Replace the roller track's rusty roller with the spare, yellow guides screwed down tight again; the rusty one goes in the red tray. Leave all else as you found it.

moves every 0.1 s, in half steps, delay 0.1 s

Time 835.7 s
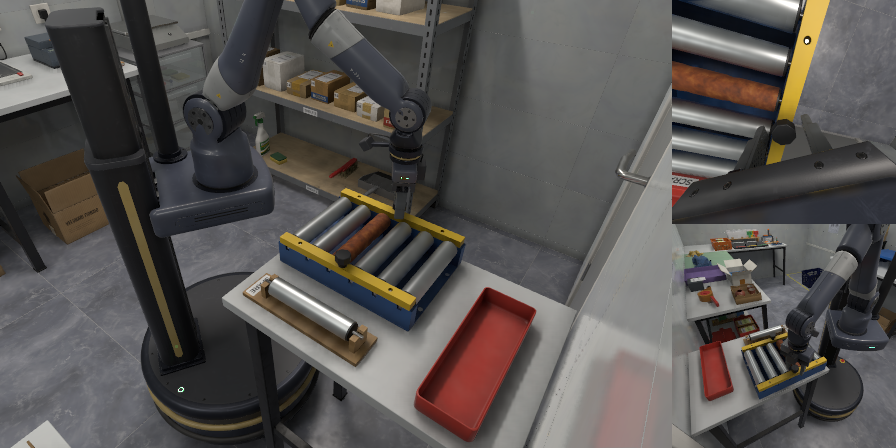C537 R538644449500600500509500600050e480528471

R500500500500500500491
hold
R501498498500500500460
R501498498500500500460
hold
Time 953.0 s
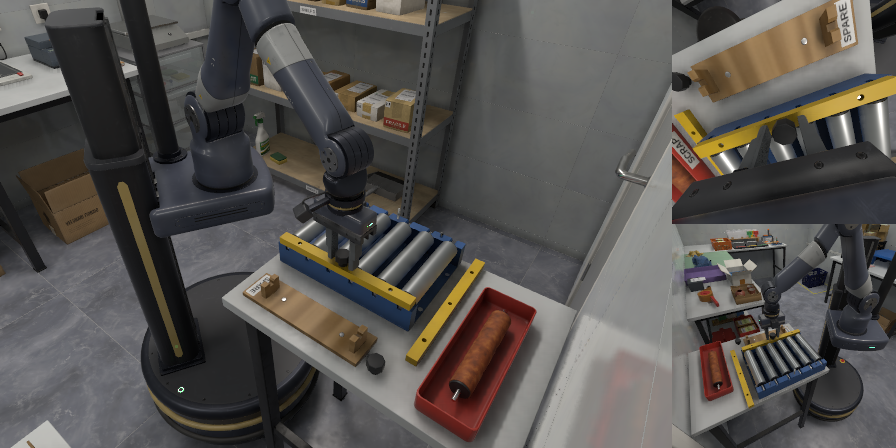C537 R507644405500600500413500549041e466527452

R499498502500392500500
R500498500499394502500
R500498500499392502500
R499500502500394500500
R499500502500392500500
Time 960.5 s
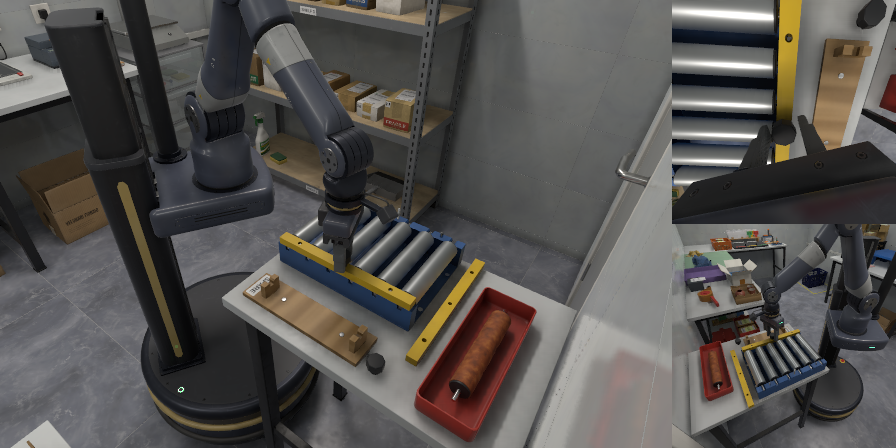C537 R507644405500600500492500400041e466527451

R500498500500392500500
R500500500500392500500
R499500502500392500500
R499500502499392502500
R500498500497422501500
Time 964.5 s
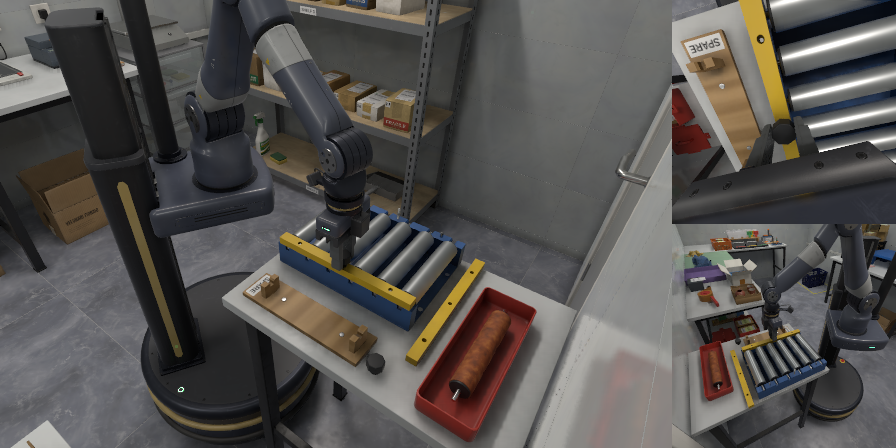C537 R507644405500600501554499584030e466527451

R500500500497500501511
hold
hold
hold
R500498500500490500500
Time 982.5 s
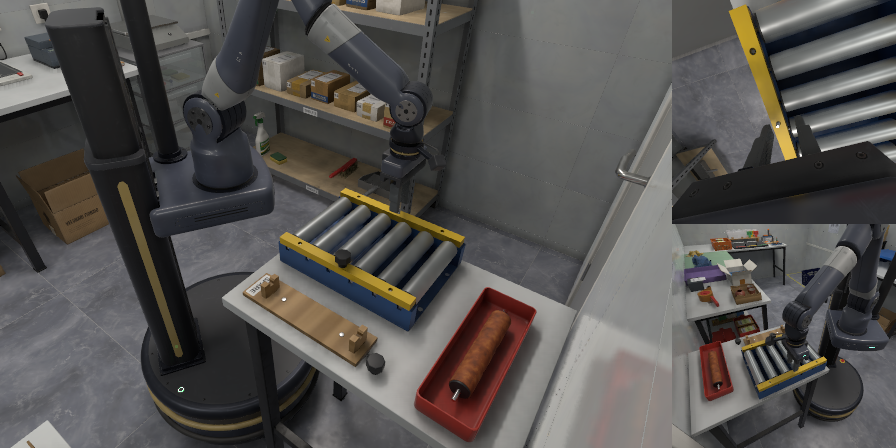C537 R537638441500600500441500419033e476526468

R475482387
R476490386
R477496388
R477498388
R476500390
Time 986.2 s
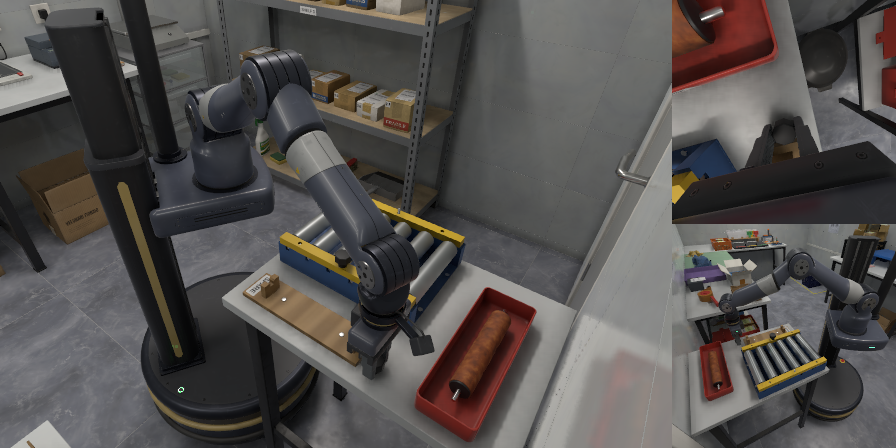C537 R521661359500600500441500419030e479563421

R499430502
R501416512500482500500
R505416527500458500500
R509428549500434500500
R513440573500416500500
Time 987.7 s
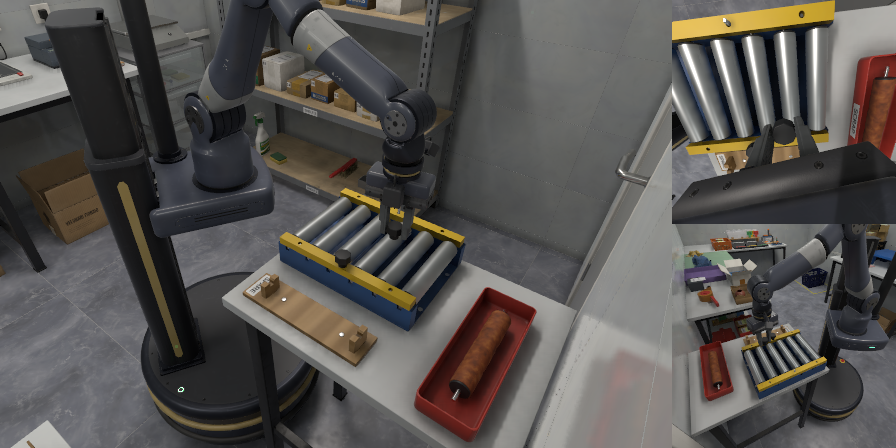C537 R532630416500600500596500473030e473527460

R518506600500408500500
R519508598500406500500
R518514591500410500500
R515520583502412501500
R513520560502426501500
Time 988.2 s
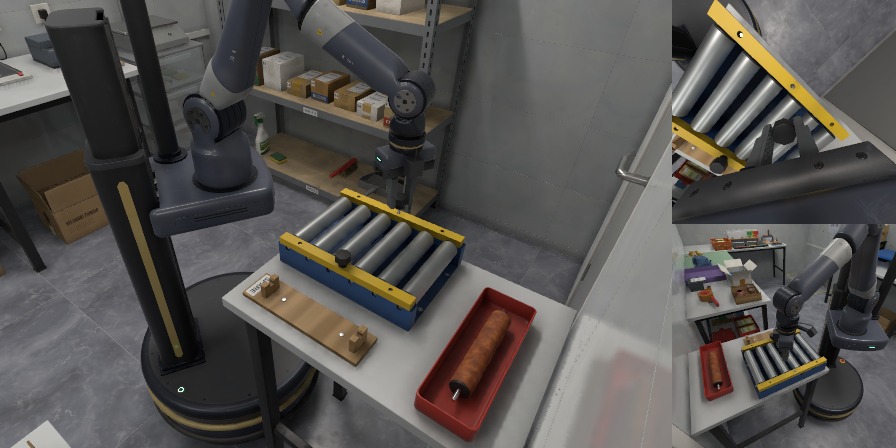C537 R537633441500600500583500555030e474525470

R508520538500442500500
R502524519500464500500
R499526506
R499518502
hold
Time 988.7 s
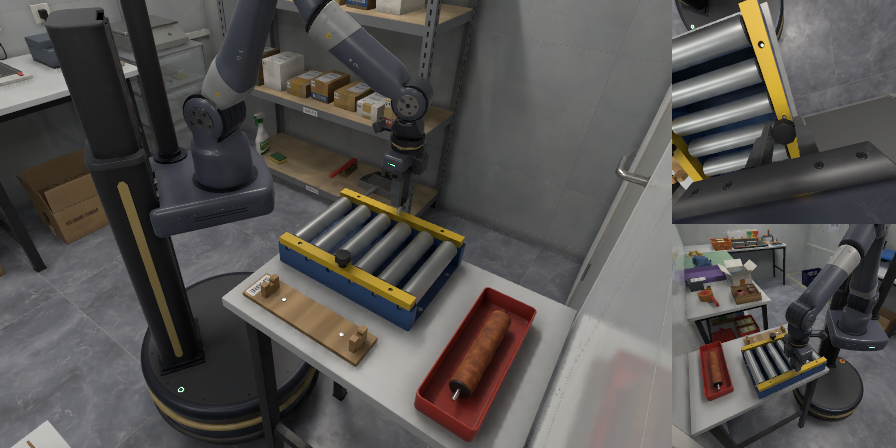C537 R539639449500600500558500582030e478526471

hold
hold
R500502500
R500506500
R500508500
R498508499
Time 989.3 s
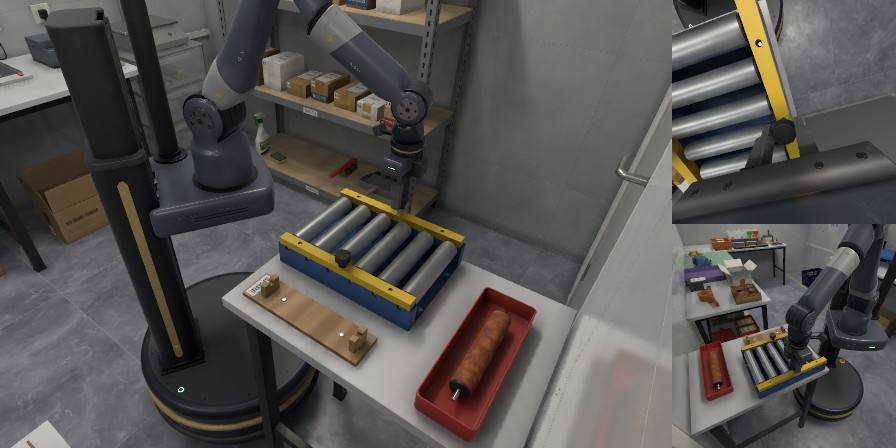C537 R539640449500600500558500581030e478527471

R498510499
R500510500
R500510500
R500508500
hold
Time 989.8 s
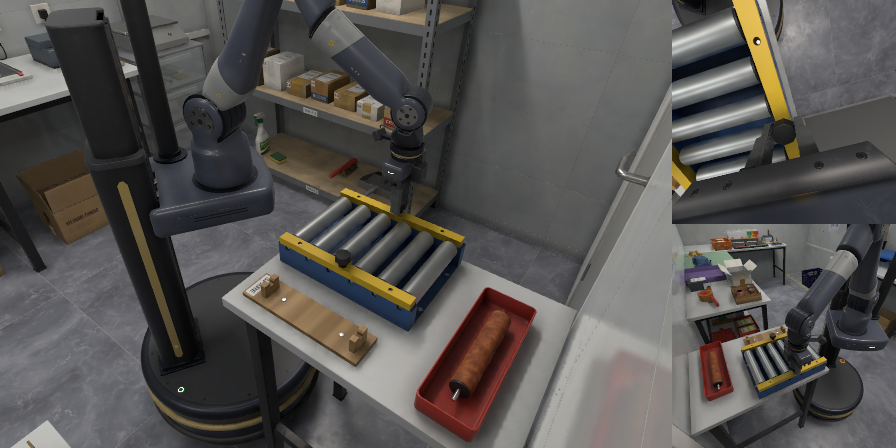C537 R539643449500600500558500581030e480528471

R500498500
hold
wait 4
R500500500501544498500
R500502500501590498500
R500502500501608498500
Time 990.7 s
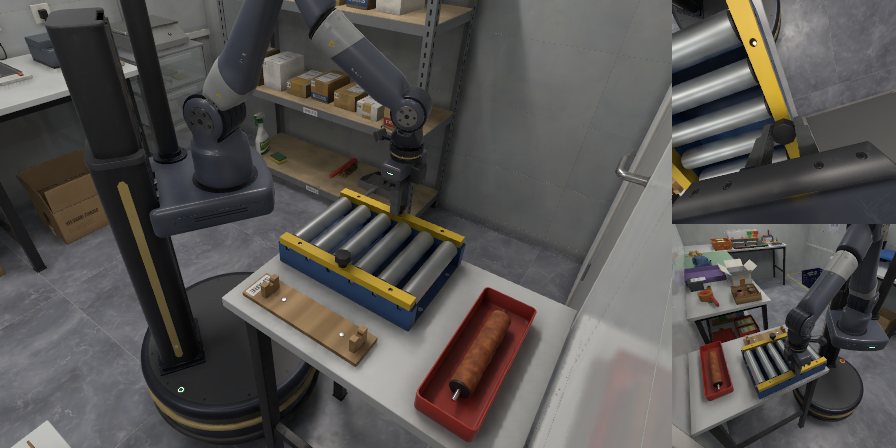C537 R539643449500600500568500573030e480528471

R500502500501610498500
R500502500501610498500
R500502500501610498500
R500502500501612498500
R500502500501610498500
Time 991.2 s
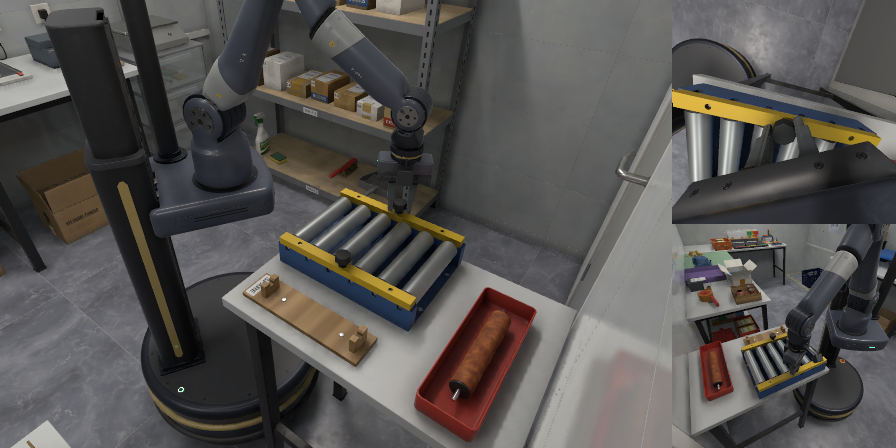C537 R539643449499600500598501481030e480528471

R500502500499612497500
R500502500499610497500
R501502498499612497500
R501502498499612497500
R501502498499612497500
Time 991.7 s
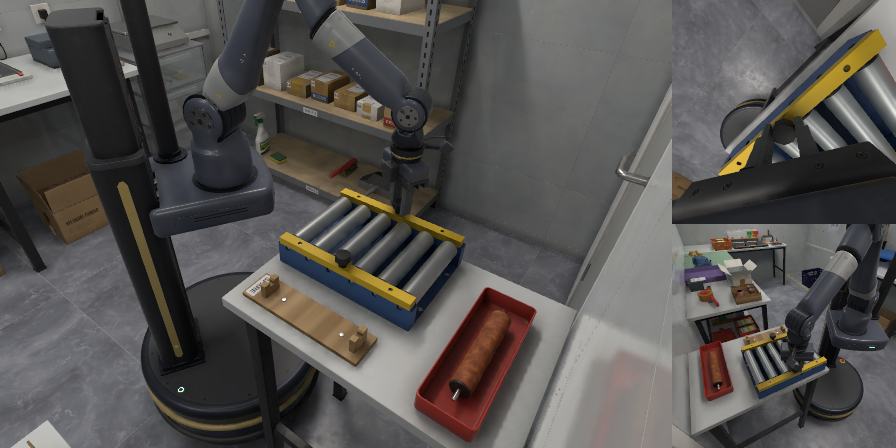C537 R539643449499600500525500403030e480528471

R501502498499612497500
R501502498499612497500
R500502500501610498500
R500502500501610498500
R500502500501610498500
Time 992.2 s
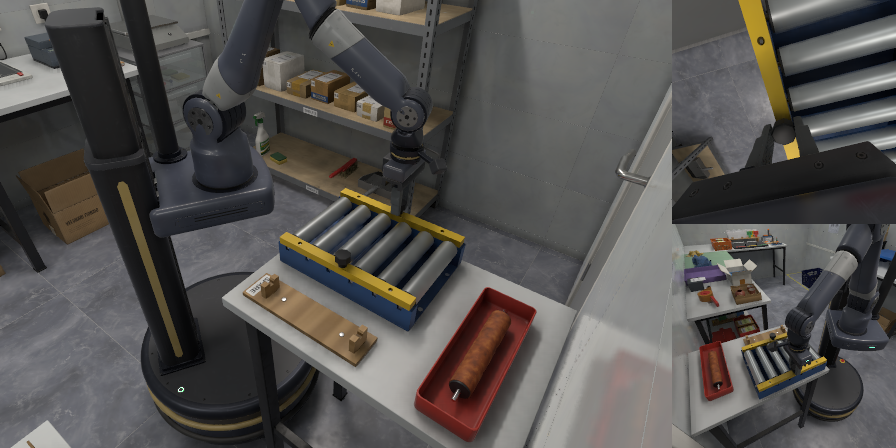C537 R539643449500600500430500429030e480528471

R500502500501610498500
R500502500501612498500
R500502500501610498500
R500502500501608498500
R500502500501610498500
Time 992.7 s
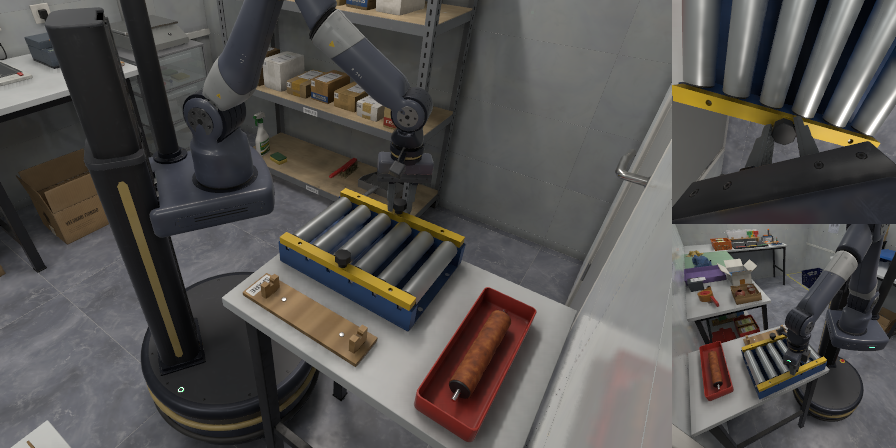C537 R539643449499600500401499514030e480528471

R500502500499612497500
R500502500499612497500
R500502500499610497500
R500502500499612497500
R500502500499602497500
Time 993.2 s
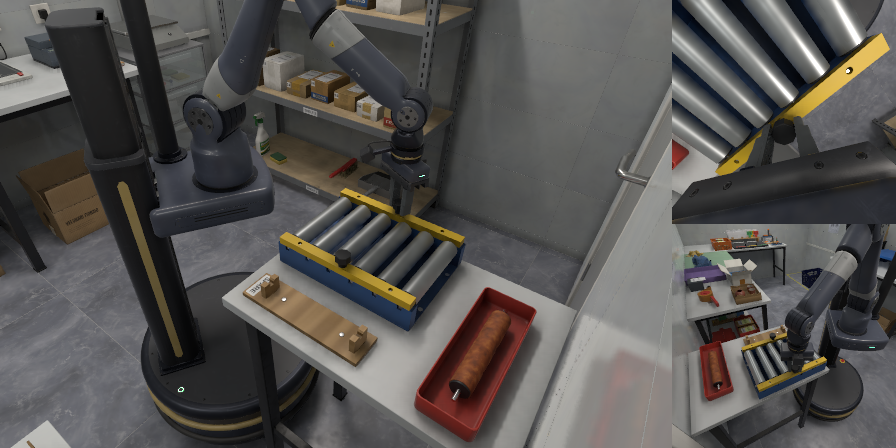C537 R539644449499600500461499592030e480528471

R500502500499564497500
R500502500499524497500
hold
hold
R500500500500500500500
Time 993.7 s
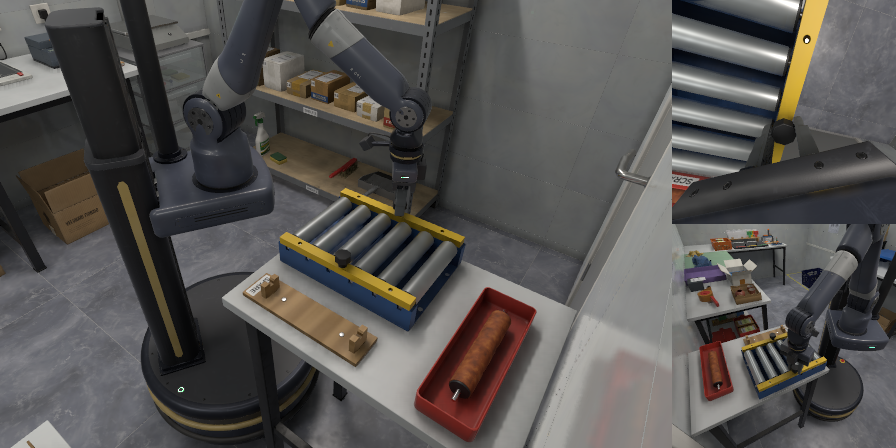C537 R539644449500600500509500600030e480528471

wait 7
R500500500500500500511
hold
hold
hold
hold
R498500499500472500500
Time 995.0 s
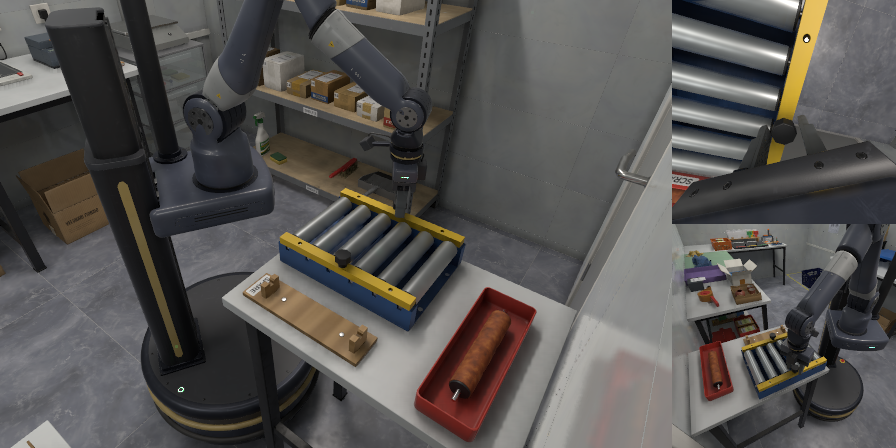C537 R539644449500600500509500600041e480528471

R498500499500428500500
R500500500498402499500
R499500502498392499500
R499498502499394502500
R498498499499394502500
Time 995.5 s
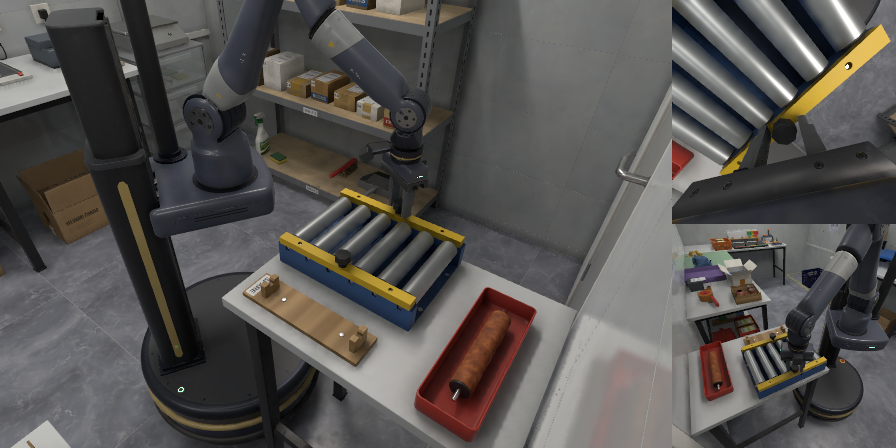C537 R539644449500600500440500580041e480528471

R498500499500392500500
R498500499500394500500
R500498500500394500500
R500498500498392499500
R499500502498392499500
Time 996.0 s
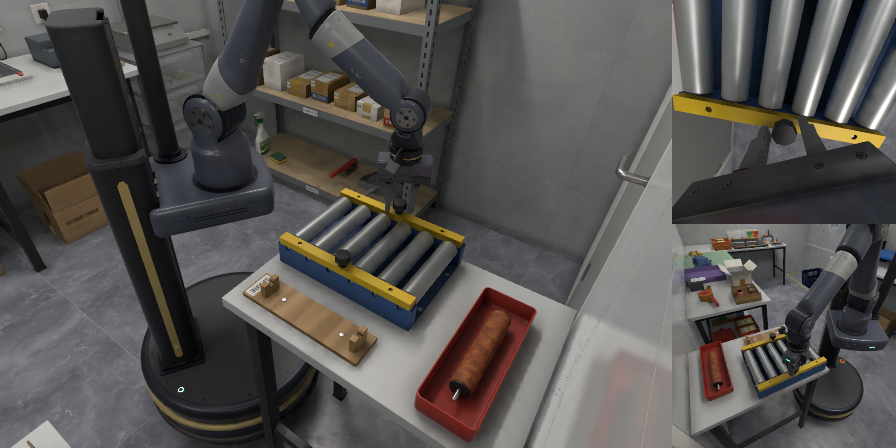C537 R539644449500600500400500493041e480528471

R499500502499390502500
R500498500499394502500
R498498499500394500500
R498498499500392500500
R500500500498392499500
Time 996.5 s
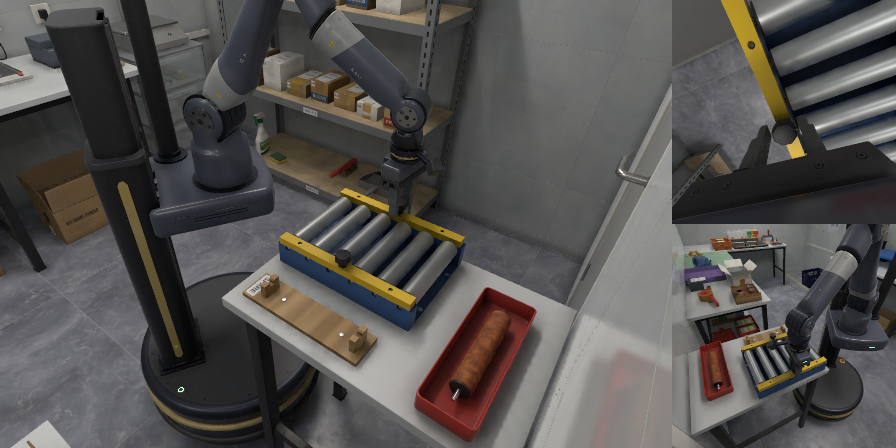C537 R539644449500600500444500417041e480528471

R500500500498392499500
R497498501499392502500
R497498501499392502500
R500500500498392499500
R500500500498394499500
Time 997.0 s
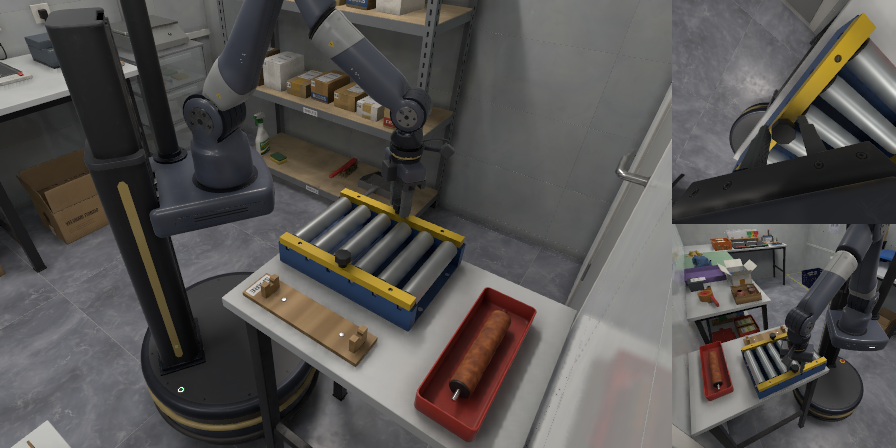C537 R539644449500600500549500413041e480528471

R500498500499394502500
R500498500499392502500
R498500499500394500500
R497500501500420500500
R499498502498464499500
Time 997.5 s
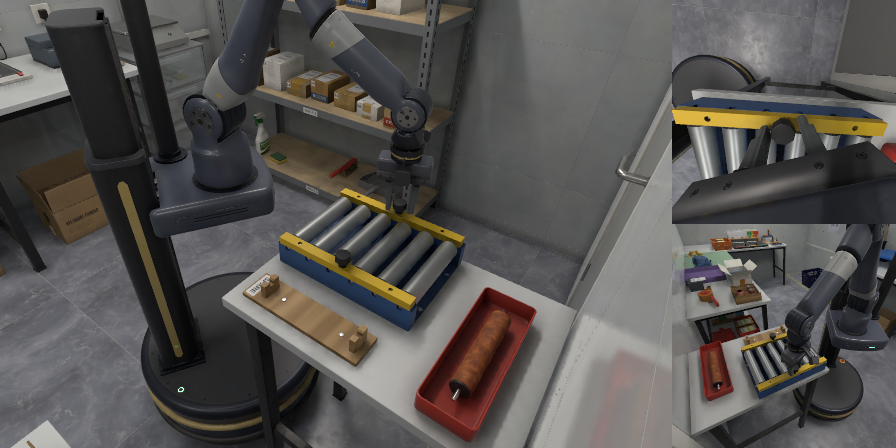C537 R539644449500600500599500484041e480528471

hold
R498500499500500500460
R498500499
hold
hold
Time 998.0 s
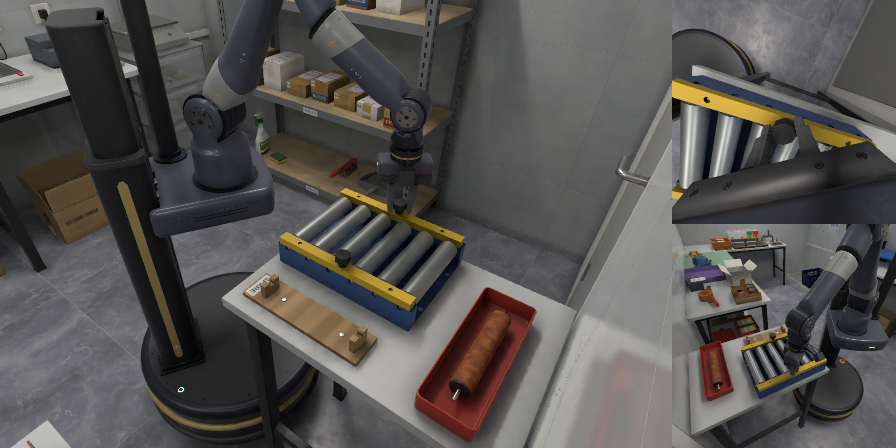C537 R539644449500600500600500500031e480528471

hold
R500498500500528500500
R500498500501572498500
R500498500501598498500
R500498500501606498500
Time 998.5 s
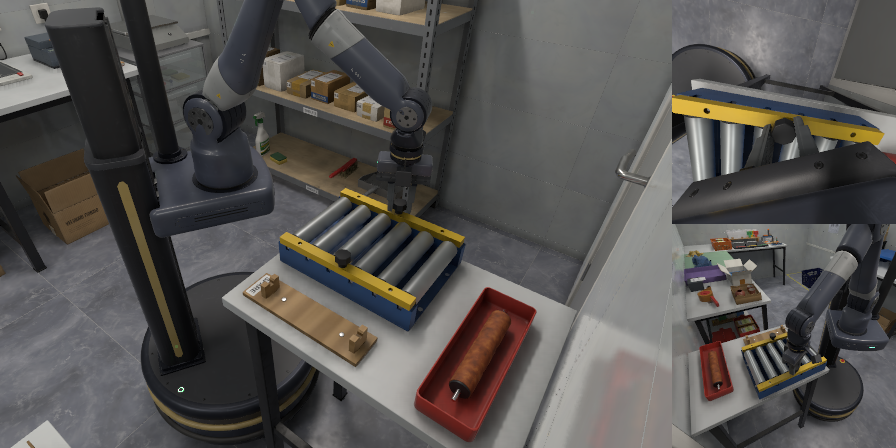C537 R539644449500600500597500476030e480528471

R500498500501606498500
R500498500501610498500
R500498500501610498500
R500498500501606498500
R500498500501608498500
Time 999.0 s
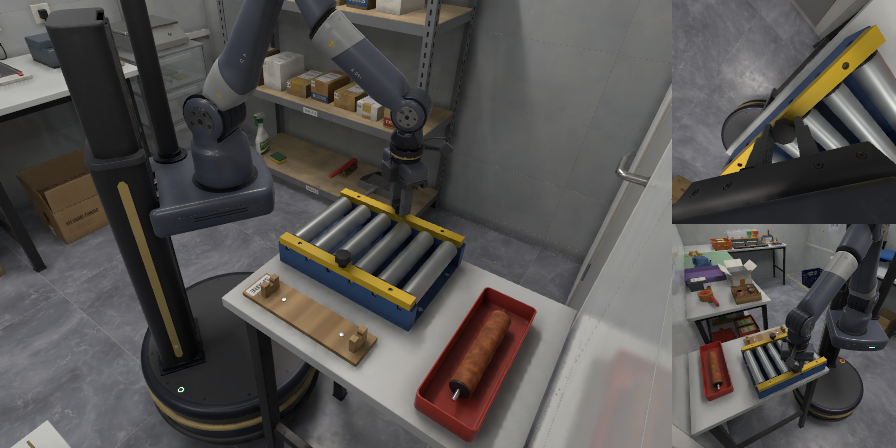C537 R539644449499600500533500405030e480528471

R500498500501608498500
R500498500501608498500
R501498498501608498500
R501498498501606498500
R501498498501608498500
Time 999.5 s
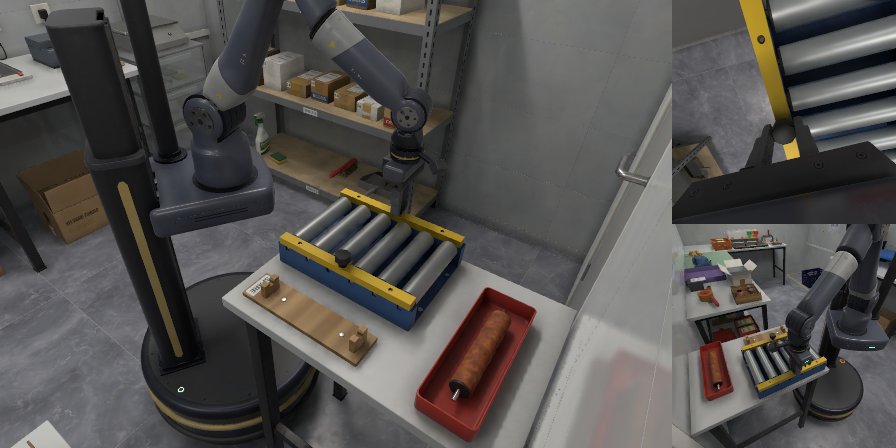C537 R539644449499600500430499428030e480528471

R501498498499606497500
R501498498500606496500
R501498498500606496500
R501498498500606496500
R501498498500608496500
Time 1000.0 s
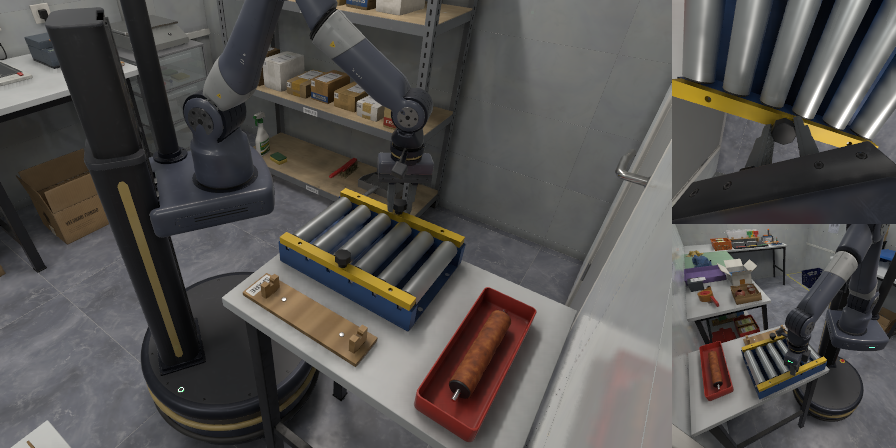C537 R539644449499600500400499509030e480528471

R501498498500608496500
R501498498499608497500
R500498500499606497500
R498498499499606497500
R498498499499606497500
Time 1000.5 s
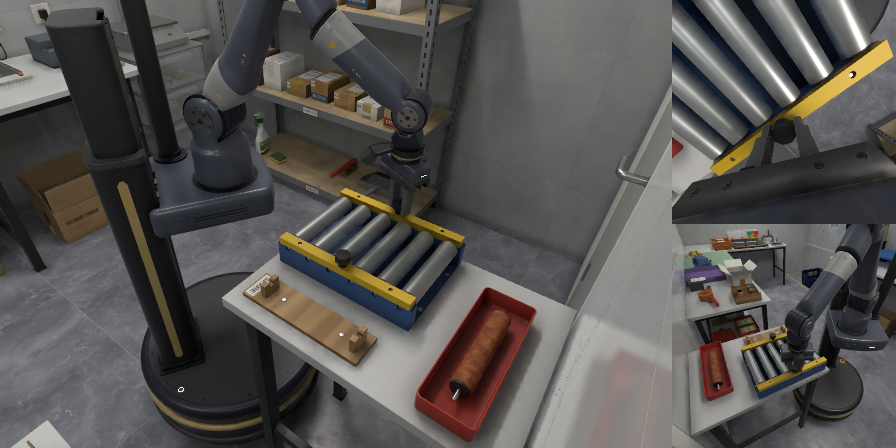C537 R539644449499600501455499589030e480528470

R498498499498578499500
R498498499498536499500
hold
hold
R498498499498500499511
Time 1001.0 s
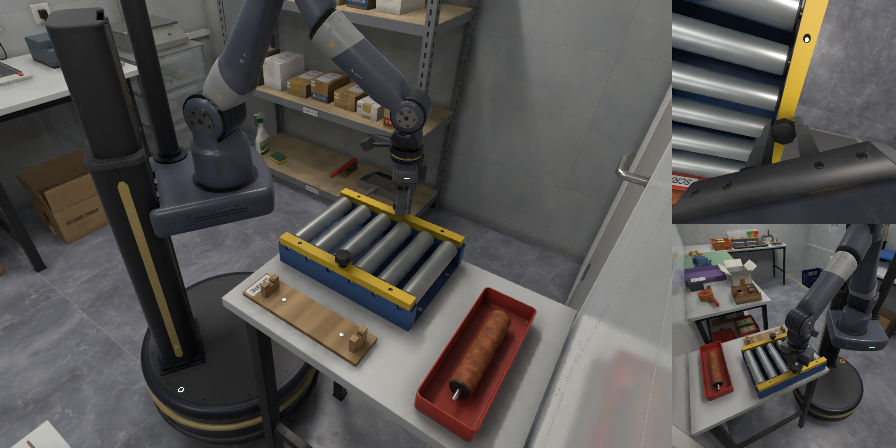C537 R539644449500600501509499600030e480528470

hold
hold
hold
R500500500500490500500
R500500500500450500500
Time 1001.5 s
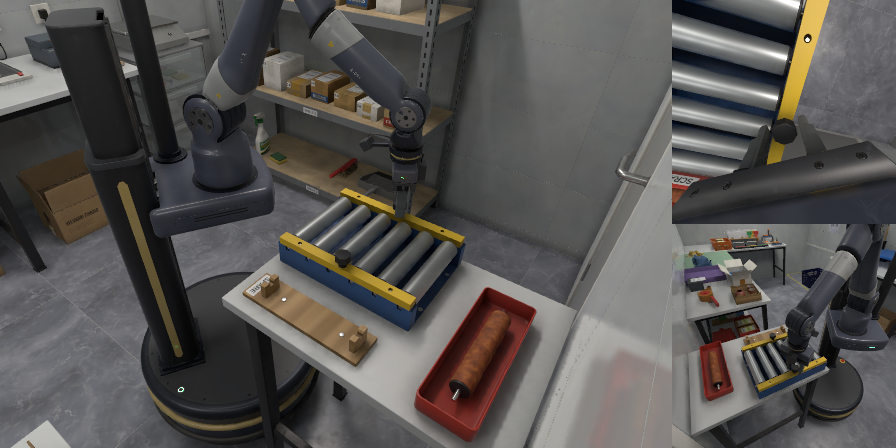C537 R539644449500600500508500600041e480528471

R500500500499412502500
R499498502499396502500
R499498502500396500500
R498500499500392500500
R498500499498394499500
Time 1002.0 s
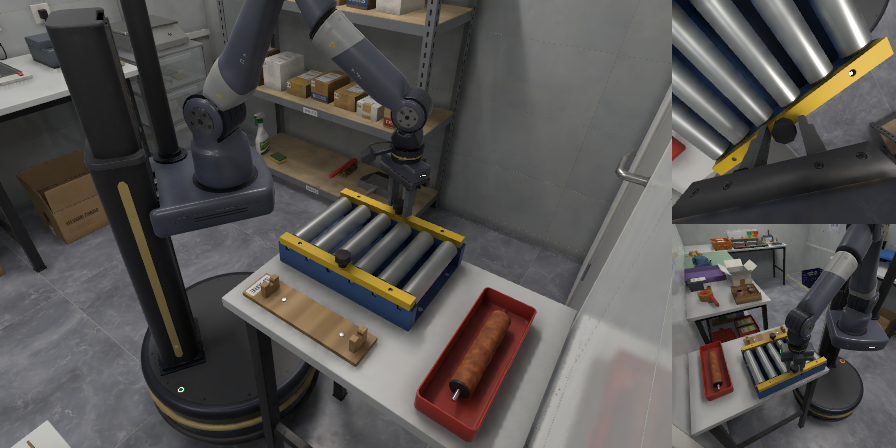C537 R539644449500600500432500573041e480528471

R500500500498392499500
R499498502500392500500
R499498502499392502500
R498498499499394502500
R498500499500394500500
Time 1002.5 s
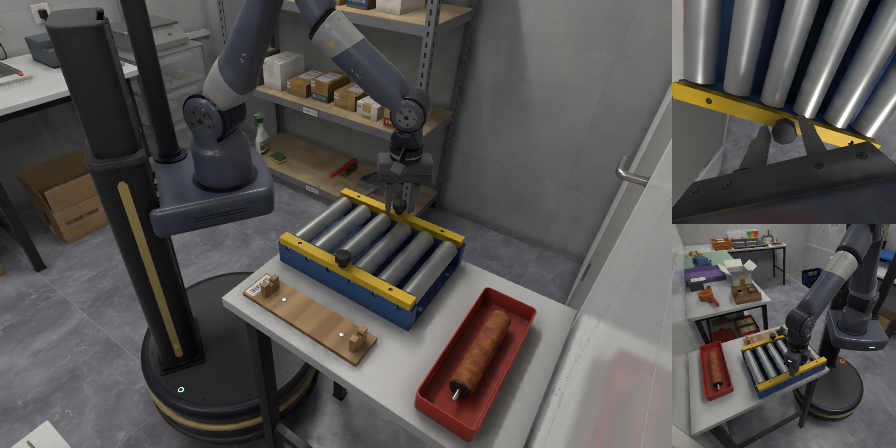C537 R539644449500600500400500492041e480528471

R498500499500394500500
R500498500498394499500
R500498500498394499500
R499500502499394502500
R499500502499392502500
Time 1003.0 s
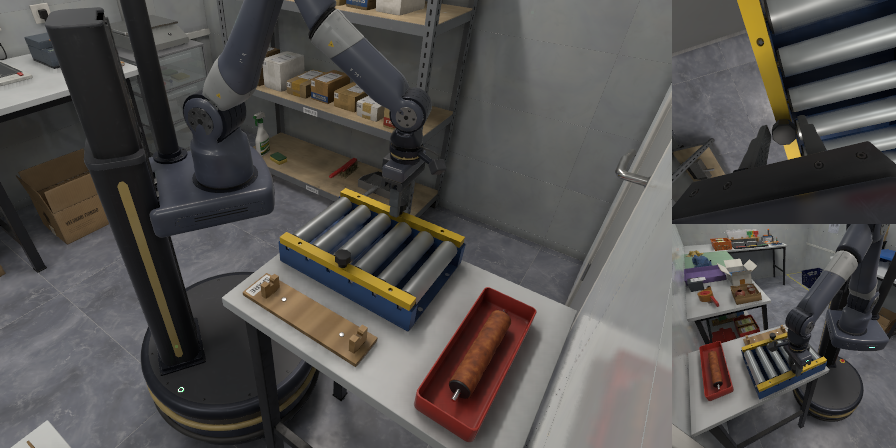C537 R539644449500600500462500408041e480528471

R500500500500392500500
R498498499500392500500
R498498499498394499500
R498498499498394499500
R499500502497394501500
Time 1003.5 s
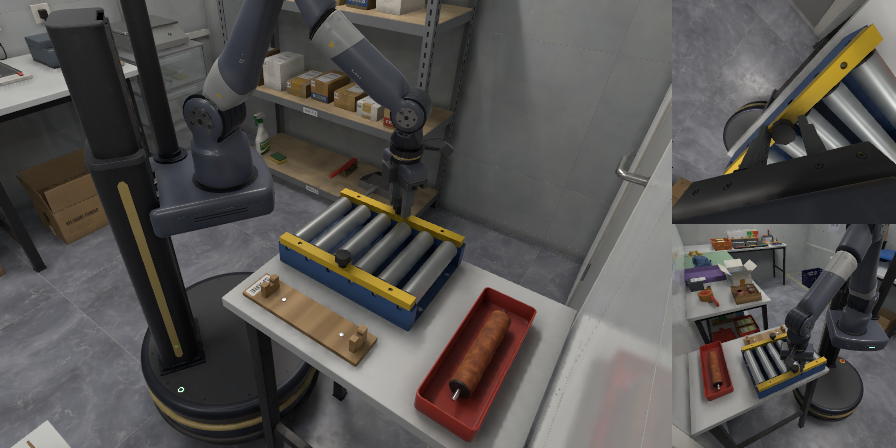C537 R539644449501600500557500418041e480528471

R499500502499392502500
R500500500499392502500
R498498499500402500500
R498498499500442500500
hold
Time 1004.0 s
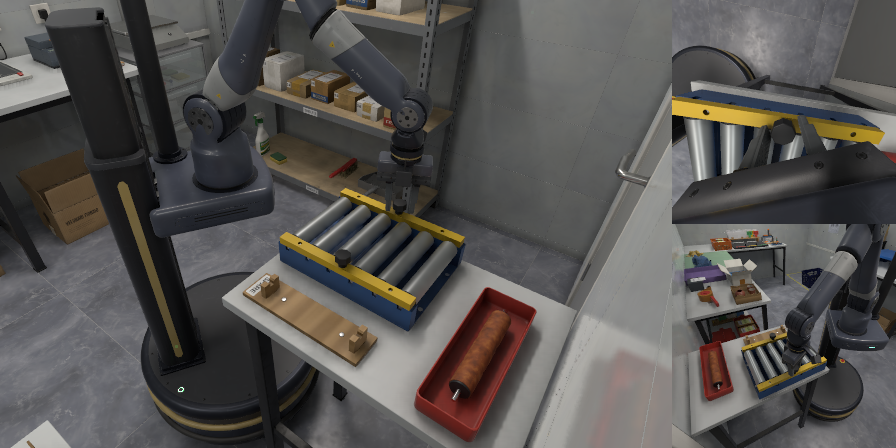C537 R539644449500600500600500497041e480528471

R500500500
R499500502500500500460
hold
hold
hold
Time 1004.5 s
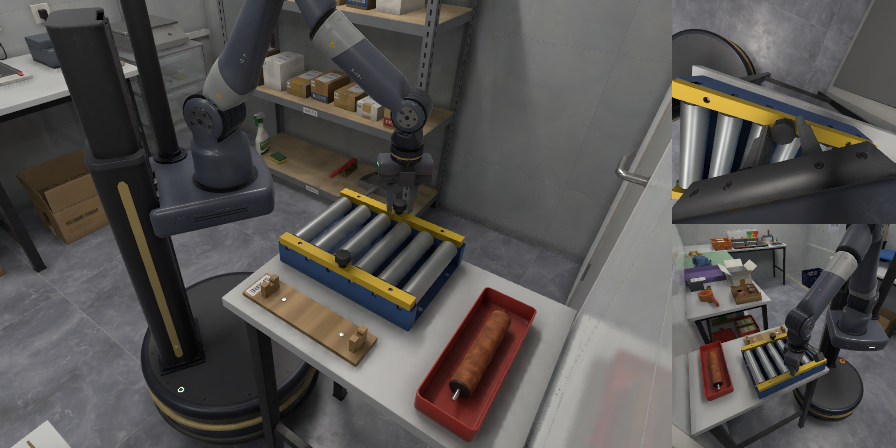C537 R539644449499600500600501500032e480528471

R500498500501512498500
R500498500501550498500
R500498500501586498500
R500498500501604498500
R500498500501608498500
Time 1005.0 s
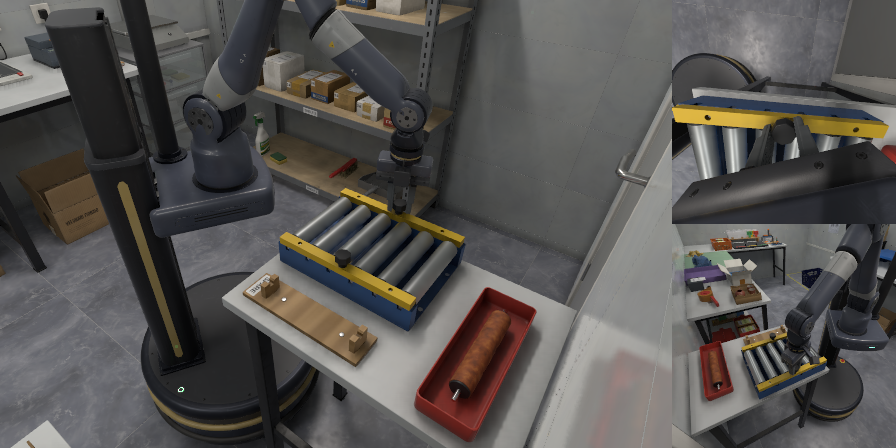C537 R539644449500600500590501457030e480528471

R500498500501606498500
R500498500501606498500
R500498500501610498500
R500498500500608500500
R500498500500608500500
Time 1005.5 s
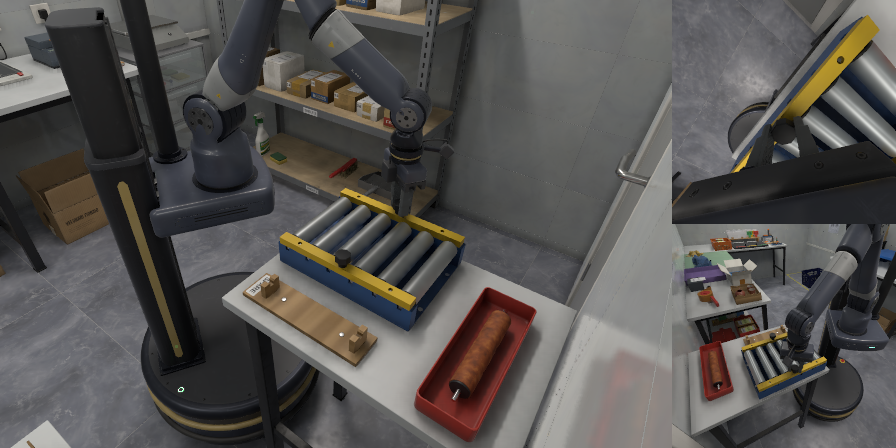C537 R539644449500600500513500401030e480528471

R500498500501608498500
R500498500501606498500
R500500500501608498500
R500500500501608498500
R500500500501608498500
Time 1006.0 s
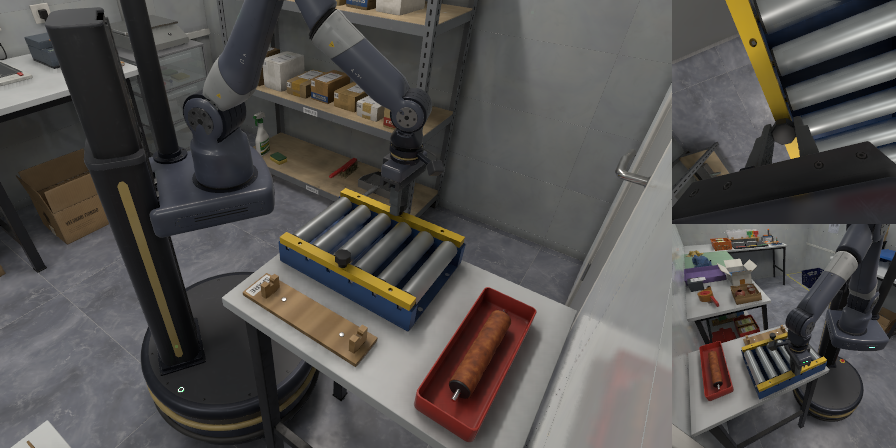C537 R539644449500600500424499435030e480528471

R500500500501608498500
R500498500501606498500
R500500500502608496500
R500500500502610496500
R500498500500608496500
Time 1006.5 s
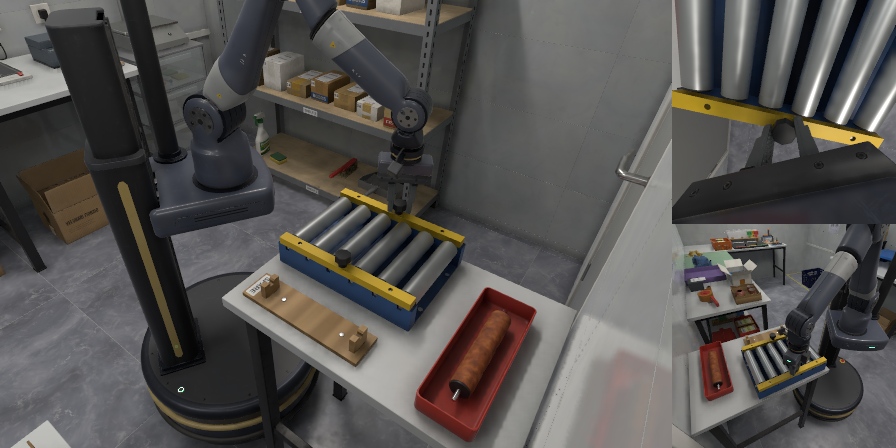C537 R539644449499600500405499530030e480528471

R500498500499606497500
R500498500499606497500
R500498500499606497500
R500500500499608497500
R500500500499600497500
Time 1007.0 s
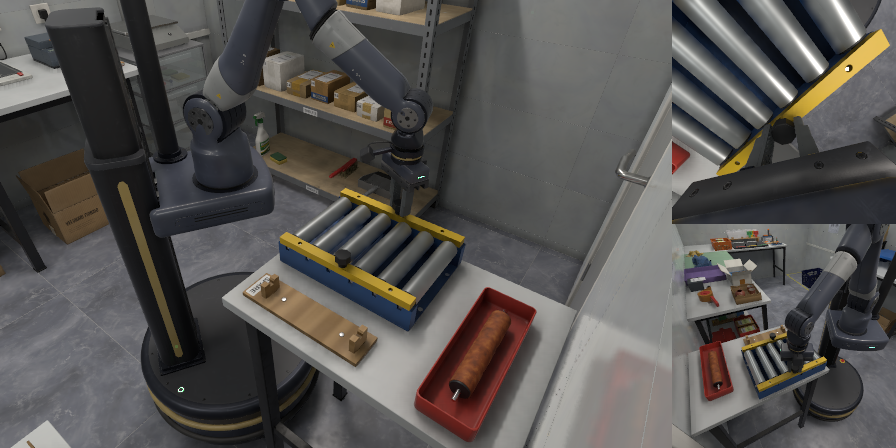C537 R539644449499600501472499596030e480528470

R500498500498560499500
R500498500498522499500
hold
hold
R500498500498500499511
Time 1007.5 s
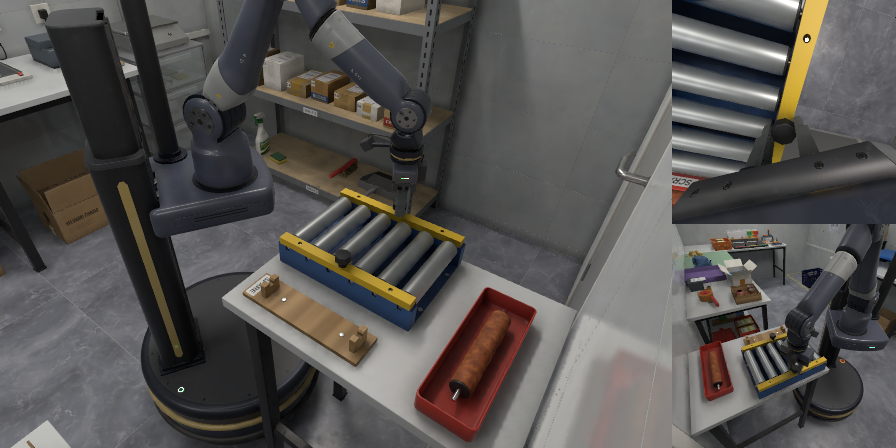C537 R539644449500600500509500600030e480528470

hold
hold
R498500499
R498500499500488500500
R498500499500450500500
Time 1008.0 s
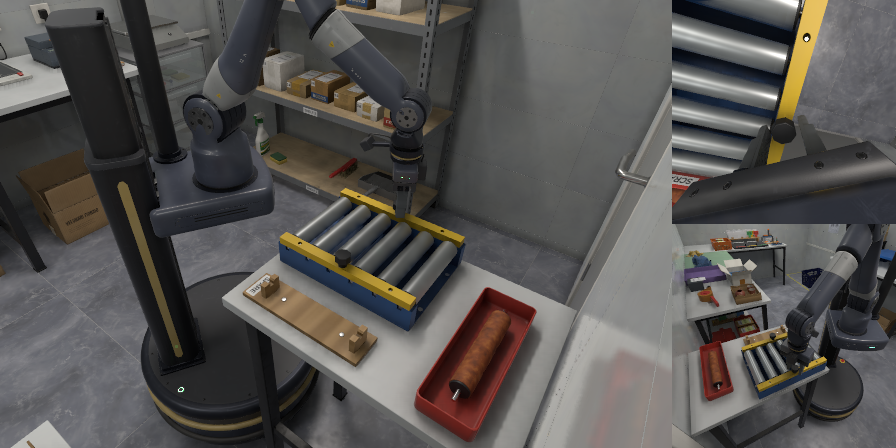C537 R539644449500600500508500600041e480528471

R499500502500414500500
R499500502499396502500
R498500499497392501500
R498498499498394499500
R497498501500394500500
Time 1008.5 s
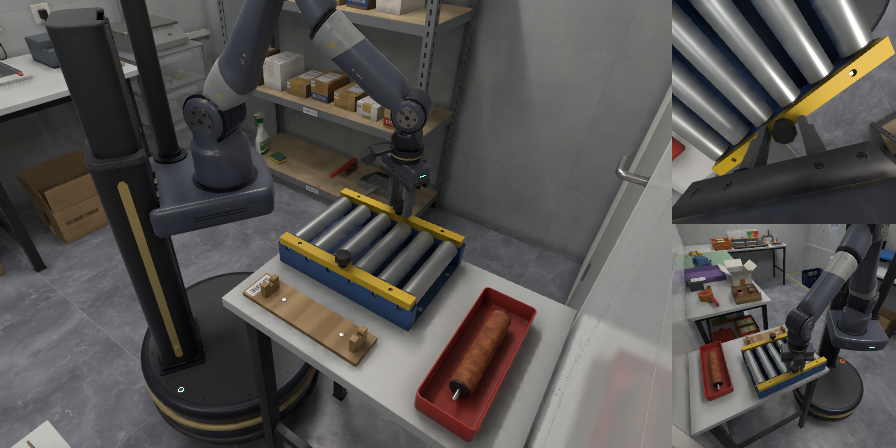C537 R539644449500600500432500574041e480528471

R500498500500392500500
R500500500499392502500
R500500500499392502500
R499500502500394500500
R498498499500392500500
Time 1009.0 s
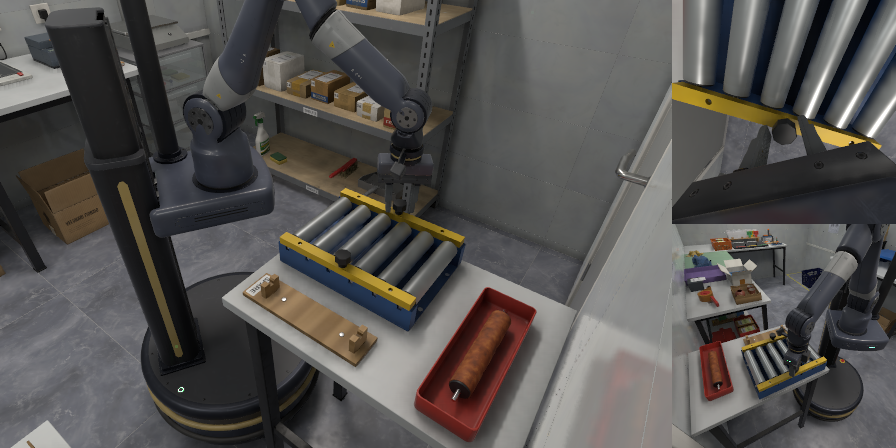C537 R539644449500600500402500481041e480528471

R498498499500394500500
R500498500498394499500
R499500502498392499500
R497500501499392502500
R498500499499392502500
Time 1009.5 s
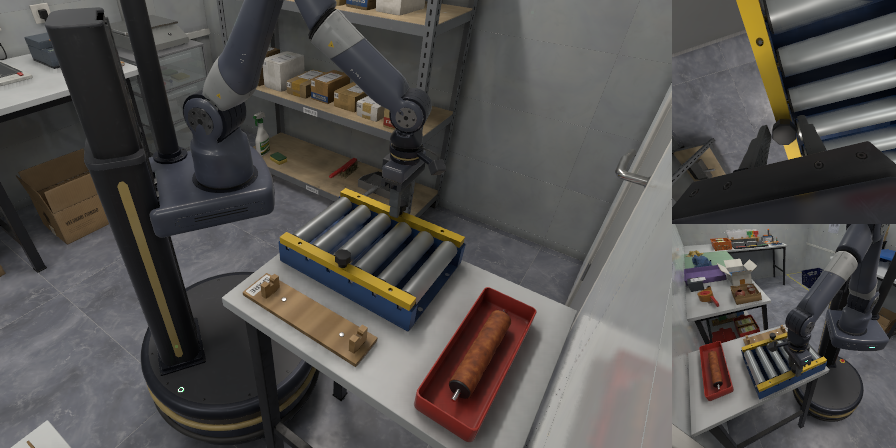C537 R539644449501600500452500412041e480528471

R500498500498394499500
R500498500498394499500
R499498502499392502500
R498500499499392502500
R498500499500394500500
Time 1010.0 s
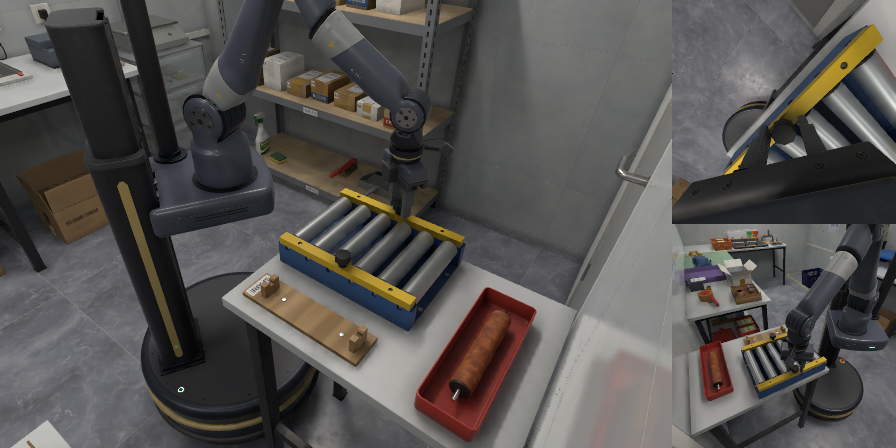C537 R539644449500600500549500413041e480528471

R498500499500394500500
R499500502498394499500
R499498502498404499500
R500498500500442500500
R500498500500478500500
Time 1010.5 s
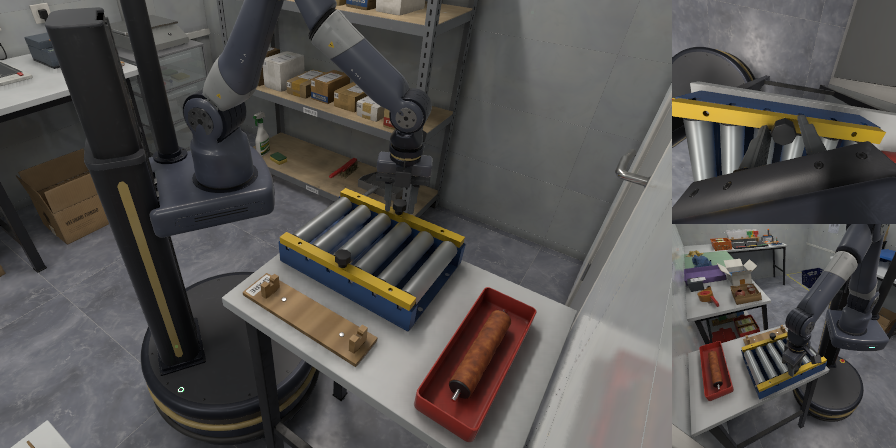C537 R539644449500600500600500496041e480528471

R498500499
R497500501500500500460
hold
hold
R500498500
